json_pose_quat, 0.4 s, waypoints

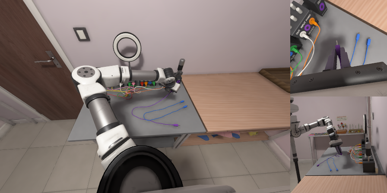R 736 -250 922, 36 -38 -85, -72 -70 0, 12. Base. Camera 249 -7 1412, 67 -6 -74, -9 -100 0
{"arm": {"position": [0.736, -0.250, 0.922], "rotation": [0.109, 0.886, -0.374, 0.251], "gripper": 0.012}, "base": [0.000, 0.000, 0.000]}

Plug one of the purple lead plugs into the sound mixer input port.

{"arm": {"position": [0.828, -0.259, 0.898], "rotation": [0.048, 0.947, -0.161, 0.274], "gripper": 0.000}}
